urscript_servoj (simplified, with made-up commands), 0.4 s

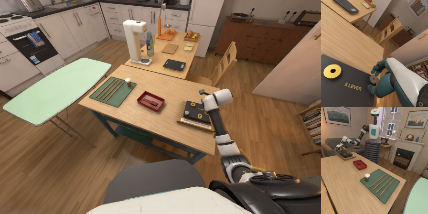R joints 13 26 101 3 -82 39, 488 -426 840, -1 -1 -100, 80 -60 0, 33, tips 15 22 124, 24 71 125, 6 71 125, -10 40 65, -22 40 58. Torso joints 331. Base. Head -9 50. Camera 89 -16 1424, 60 -9 -79, -15 -99 0
servoj([0.2295, 0.4521, 1.7581, 0.0469, -1.4296, 0.6839])
rq_move(166)
set_thumb([0.015, 0.022, 0.124])
set_index([0.024, 0.071, 0.125])
set_middle([0.006, 0.071, 0.125])
set_ring([-0.010, 0.040, 0.065])
set_little([-0.022, 0.040, 0.058])
set_torso([0.331])
set_base([0.000, 0.000, 0.0000])
set_head([-0.1507, 0.8719])

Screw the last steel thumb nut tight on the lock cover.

servoj([0.1737, 0.7720, 1.7364, 0.8549, -1.1793, -0.1101])
set_thumb([0.014, 0.022, 0.124])
set_index([0.023, 0.071, 0.126])
set_ring([-0.010, 0.040, 0.066])
set_little([-0.021, 0.039, 0.059])
